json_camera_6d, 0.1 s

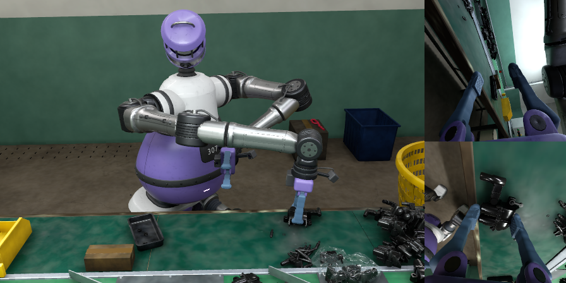R 242 198 1128, -6 91 41, -17 39 -90, 58. L 44 105 1231, -8 38 -92, -2 -92 -38, 52. Camera 1405, -2 -92 -39
{"right": {"position": [0.242, 0.198, 1.128], "rotation": [0.983, 0.121, -0.136, -0.173, 0.393, -0.903], "gripper": 0.058}, "left": {"position": [0.044, 0.105, 1.231], "rotation": [0.997, 0.016, -0.082, -0.017, -0.923, -0.384], "gripper": 0.052}}

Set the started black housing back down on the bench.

{"right": {"position": [0.241, 0.201, 1.128], "rotation": [0.984, 0.118, -0.137, -0.173, 0.389, -0.905], "gripper": 0.084}, "left": {"position": [0.044, 0.105, 1.231], "rotation": [0.996, 0.016, -0.083, -0.017, -0.923, -0.384], "gripper": 0.052}}
